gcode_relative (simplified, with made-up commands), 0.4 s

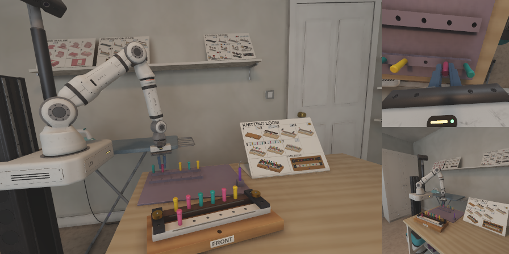R 402 230 54, 0 0 -100, -98 -22 0, 14. Base. Camera 550 -695 406, 2 99 -15, 100 -3 -6

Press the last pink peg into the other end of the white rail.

G91 G1 X20.2 Y-28.4 Z38.2 A0.0 B0.0 C0.0 S0.5
